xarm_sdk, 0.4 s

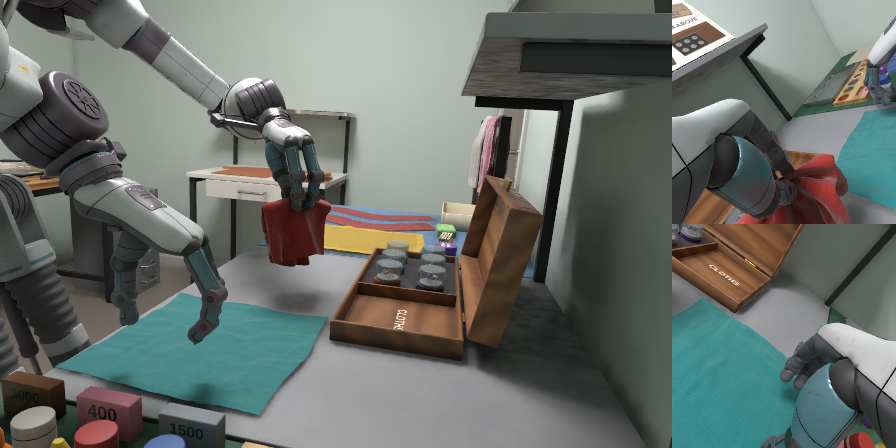R 433 -330 856, 0 0 -100, 99 -15 0, 75, tips 21 11 153, 30 105 155, 6 106 155. L 550 -35 953, 23 -27 -93, -57 74 -36, 0, tips 22 -48 152, 30 -69 154, 5 -67 154. Camera 648 -844 1096, -3 98 -22, 100 5 6
right.set_servo_cartesian([432.7, -329.9, 855.6, -179.7, -0.2, 81.6])
right.set_gripper_position(533)
right.move_thumb(21.4, 10.5, 153.3)
right.move_index(29.7, 105.3, 154.7)
right.move_middle(5.7, 105.9, 154.6)
left.set_servo_cartesian([550.1, -35.3, 953.5, -159.2, 1.1, -141.8])
left.set_gripper_position(0)
left.move_thumb(22.2, -48.1, 152.4)
left.move_index(29.8, -69.0, 154.2)
left.move_middle(5.5, -67.4, 153.8)

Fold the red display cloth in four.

right.set_servo_cartesian([433.0, -329.8, 855.5, -179.8, -0.2, 81.6])
right.move_thumb(21.5, 11.1, 153.2)
right.move_index(29.7, 105.5, 154.7)
right.move_middle(5.8, 106.1, 154.6)
left.set_servo_cartesian([576.3, -62.1, 954.3, -153.3, 0.4, -130.2])
left.move_thumb(22.5, -57.2, 149.4)
left.move_index(29.5, -62.3, 151.8)
left.move_middle(5.8, -63.9, 152.2)
